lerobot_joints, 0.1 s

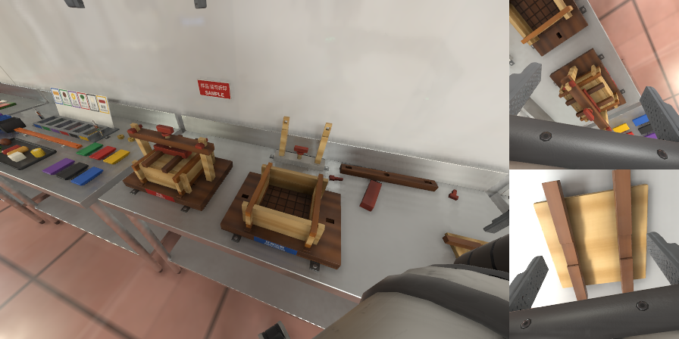R joints 93 140 -103 96 -93 79 -95, 23 -638 82, 1 0 -100, 78 -63 0, 110. L joints 151 -14 -135 42 -12 108 -138, 402 -38 504, 0 0 -100, 0 100 0, 110. Torso joints 409. Base. Head -25 42. Camera 116 -36 489, 67 -32 -67, -42 -91 0
{"right_j1.pos": 92.8, "right_j2.pos": 140.4, "right_j3.pos": -103.3, "right_j4.pos": 95.6, "right_j5.pos": -93.0, "right_j6.pos": 78.7, "right_j7.pos": -95.4, "right_grip.pos": 100, "left_j1.pos": 151.3, "left_j2.pos": -13.6, "left_j3.pos": -135.2, "left_j4.pos": 42.4, "left_j5.pos": -11.6, "left_j6.pos": 107.6, "left_j7.pos": -138.1, "left_grip.pos": 100, "t1.pos": 409.2, "forward.pos": 0.0, "left.pos": 0.0, "turn_left.pos": 0.0, "pan.pos": -25.1, "tilt.pos": 41.9}

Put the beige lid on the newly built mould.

{"right_j1.pos": 93.4, "right_j2.pos": 139.9, "right_j3.pos": -103.8, "right_j4.pos": 91.2, "right_j5.pos": -93.1, "right_j6.pos": 78.2, "right_j7.pos": -95.2, "right_grip.pos": 100, "left_j1.pos": 151.4, "left_j2.pos": -13.5, "left_j3.pos": -135.2, "left_j4.pos": 42.7, "left_j5.pos": -11.6, "left_j6.pos": 107.3, "left_j7.pos": -138.1, "left_grip.pos": 100, "t1.pos": 409.8, "forward.pos": 0.0, "left.pos": 0.0, "turn_left.pos": 0.0, "pan.pos": -25.1, "tilt.pos": 41.9}
